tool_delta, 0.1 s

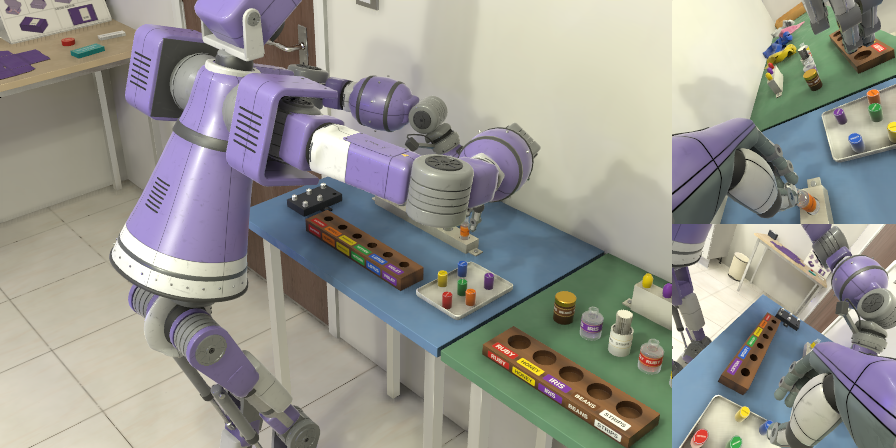R 226 873 1475, 0 100 0, -55 0 83, 26, tips 15 26 124, 23 67 125, 6 67 125, -10 40 66. L 254 947 1656, 0 100 0, -85 0 52, 3, tips 15 -36 125, 24 -55 126, 6 -54 125, -10 -43 56. Base. Camera 1868, -2 51 86, 100 3 0

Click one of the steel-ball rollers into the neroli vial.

R500500500500500500499t500500500i500500500m500500500r500501500 L500500505500500500497t503485495i497509496m500506497r500500500 B500500500
